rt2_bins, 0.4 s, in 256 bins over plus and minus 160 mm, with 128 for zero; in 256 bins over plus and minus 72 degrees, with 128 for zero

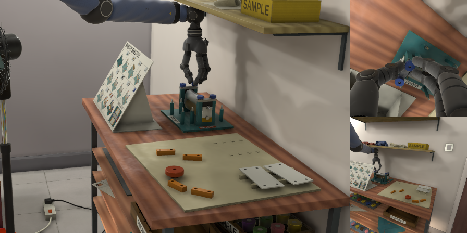R 990 -458 906, -1 -5 -100, -21 -98 5, 16, tips 0 -21 177, 15 17 177, -15 18 178. Base. Camera -1008 -1557 1464, 82 49 -30, 52 -85 4

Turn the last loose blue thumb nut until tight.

0 124 127 131 128 128 209 217 128 127 128 128 131 128 128 130 128 128 128 128
